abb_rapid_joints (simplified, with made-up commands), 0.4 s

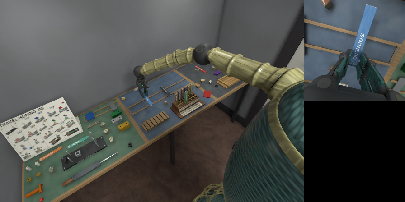R joints 89 10 55 46 114 64 -140, 986 -92 93, 2 -1 -100, 15 99 -1, 24. Torso joints 825. Base. Camera 135 365 954, 60 -37 -71, -61 -78 -11
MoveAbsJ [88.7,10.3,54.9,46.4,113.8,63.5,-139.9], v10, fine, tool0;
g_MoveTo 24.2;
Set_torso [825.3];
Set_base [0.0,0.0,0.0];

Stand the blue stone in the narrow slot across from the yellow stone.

MoveAbsJ [101.7,21.0,48.3,75.2,103.7,52.8,-122.9], v300, fine, tool0;
g_MoveTo 16.0;
